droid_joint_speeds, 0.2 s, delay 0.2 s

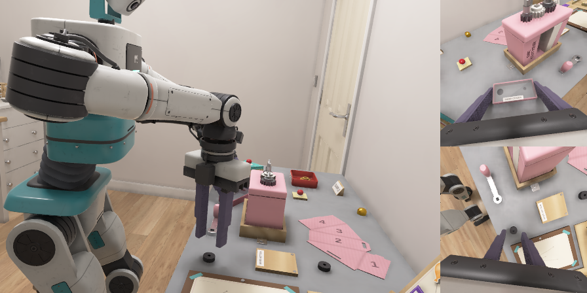R joints 83 73 -95 121 -98 81 -1, 369 -321 58, 1 0 -100, 77 -64 1, 42. L joints 61 37 -91 118 -149 57 52, 461 7 21, 49 -42 -76, -65 -76 0, 110. Torso joints 355. Base. Camera 326 -923 396, 7 97 -24, 100 -5 8

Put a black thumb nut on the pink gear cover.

[-0.18, -0.06, -0.09, -0.10, -0.18, -0.21, 0.01, 0.72, 0.38, -0.05, 0.25, 0.23, 0.51, 0.41, -0.02, 0.22, 0.000, 0.000, 0.000, 0.00]
